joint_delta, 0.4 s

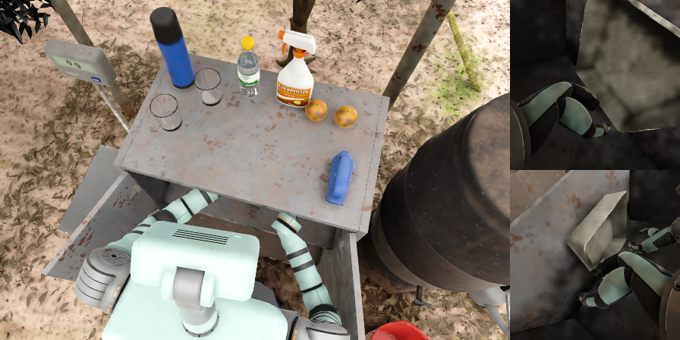R joints 23 13 -30 99 9 -71 -18, 521 -122 612, 50 -52 -69, 49 83 -27, 35, tips 13 16 104, 18 63 105, 3 63 105. L joints 48 12 -32 68 17 -61 -26, 649 93 623, 57 52 -64, -39 85 34, 35, tips 13 -16 104, 18 -64 105, 3 -63 105. Torso joints 145. Camera 117 -115 1827, 37 13 -92, 28 -96 -2

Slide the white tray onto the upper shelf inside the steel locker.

R499500501502501496499500t500500500i499500500m500500500 L494516510507534518461501t500500500i500500500
